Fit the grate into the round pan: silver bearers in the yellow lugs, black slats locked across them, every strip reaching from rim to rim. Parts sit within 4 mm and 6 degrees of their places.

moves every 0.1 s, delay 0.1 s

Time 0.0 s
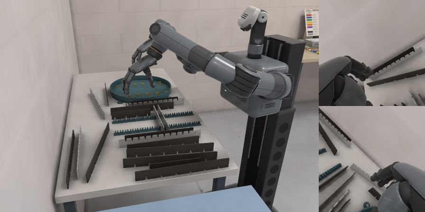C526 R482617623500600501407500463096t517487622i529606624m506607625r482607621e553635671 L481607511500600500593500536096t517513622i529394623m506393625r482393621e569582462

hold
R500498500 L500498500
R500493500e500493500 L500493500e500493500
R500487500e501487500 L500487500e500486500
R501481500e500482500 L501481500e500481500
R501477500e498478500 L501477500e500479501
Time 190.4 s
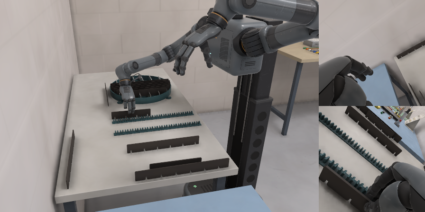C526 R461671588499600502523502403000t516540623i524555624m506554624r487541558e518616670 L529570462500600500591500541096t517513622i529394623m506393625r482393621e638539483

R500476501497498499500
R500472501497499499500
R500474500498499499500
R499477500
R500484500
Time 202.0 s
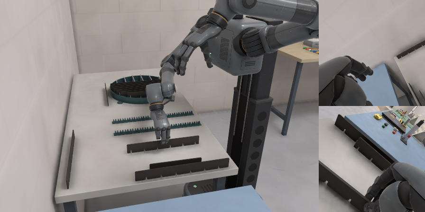C526 R504672514499600502525502403000t517540623i524554624m506554624r487540562e517618621 L529570462500600500591500541096t517513622i529394623m506393625r482393621e638539483

hold
R500498500r500501498
R500496500
R500491500499500500500
R500483501497499499500m500488494r500501499
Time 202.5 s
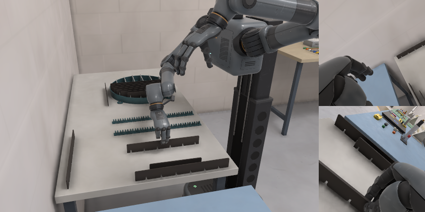C526 R504672514499600502525502403000t517540623i524555624m506554624r487541558e517618621 L529570462500600500591500541096t517513622i529394623m506393625r482393621e638539483

R500477502497498499500
R500473501498498499500
R500472500498499500500
R500475501499499500500
R500480501
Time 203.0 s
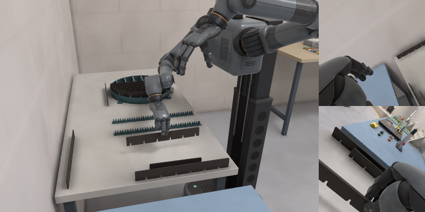C526 R504661514500600497527497404000t517540623i524555624m506554624r487542557e515616624 L529570462500600500591500540096t517513622i529394623m506393625r482393621e638539483

R500489500
R500496500
hold
hold
R499490504499502500500
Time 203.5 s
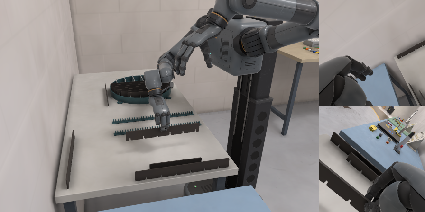C526 R504656514500600497528497404000t517540623i524555624m506554624r487542557e514615624 L529570462500600500591500541096t517513622i529394623m506393625r482393621e638539483

R496482509499504500500
R489484521500510500500
R484491532500516499500
R482496538500518499500
R482498538500518500500
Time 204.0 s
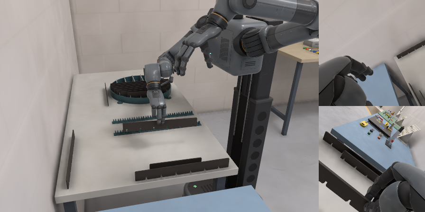C526 R499650522500600496513496401000t516540623i524555624m506554624r487542557e513617634 L529570462500600500591500541096t517513622i529394623m506393625r482393621e638539483

R482499537500518500500
R482499537500518500500
R483499537501518500500
R483499537501518500500
R484499537500518500500
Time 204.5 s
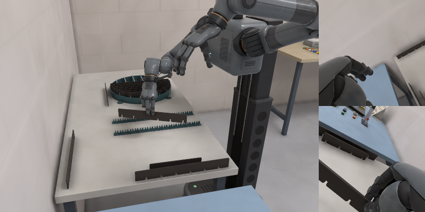C526 R491650541499600496482496402000t516540623i524555624m506554624r487542557e518622653 L529570462500600500591500540096t517513622i529394623m506393625r482393621e638539483

R484499538500519500500
R485499538500518500500
R485499538501518500500
R486499538501518500500
R487499538500519500500
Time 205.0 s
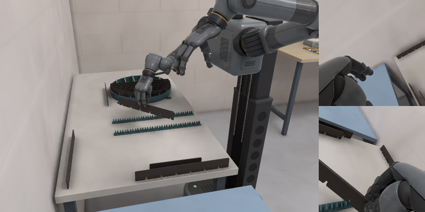C526 R481650564497600496446495416000t516540623i524555624m506554624r487542557e526625668 L529570462500600500591500540096t517513622i529394623m506393625r482393621e638539483

R488499538500519500500
R488499538501518500500
R488499539501518500500
R489499539501518500500e515498518
R490499538500518500500e515497517
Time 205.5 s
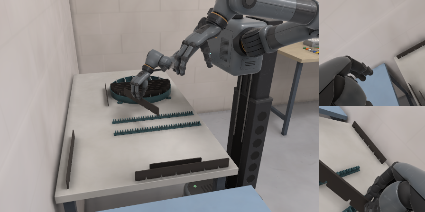C526 R474650585496600497420495440000t516540623i524555624m506554624r487542557e536626679 L529570462500600500591500541096t517513622i529394623m506393625r482393621e638539483

R490499538500518500500t505524489i499485494m500487493r500501499
R490499539501519500500
R491499539501519500500
R492499539501518500500
R493499539501518500500
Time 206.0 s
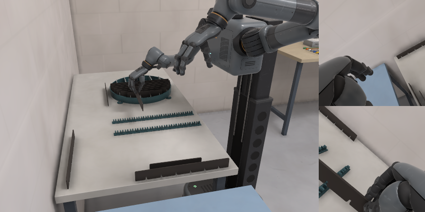C526 R469650607495600499404495472000t517539623i524555625m506553624r486543556e546626687 L529570462500600500591500541096t517513622i529394623m506393625r482393621e638539483

R493499539500518500500
R493499540500518500500e513498509
R494499540501518500500e511498508
R495499539501519500500e511499505
R495499539501519500500e511500504
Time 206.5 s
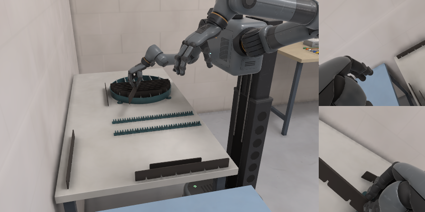C526 R465650629494600500400494506000t517539623i524555625m506553624r486543556e554625692 L529570462500600500591500541096t517513622i529394623m506393625r482393621e638539483

R496499540501518500500e510500503
R497499540501518500500e509501503
R497499539501518500500e507500502
R497499540501519500500e506500501
R497499540501519500500e505500501
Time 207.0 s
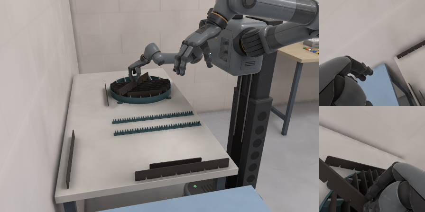C526 R463650651495600503409494540000t517539623i524555625m506553624r486543556e560625693 L529570462500600500591500541096t517513622i529394623m506393625r482393621e638539483

R499499540500518500500
R500499540500518500500
R500499540501518500500
R500499540501518500500
R500499541501518500500t503524489i499485493m500489494e499499501
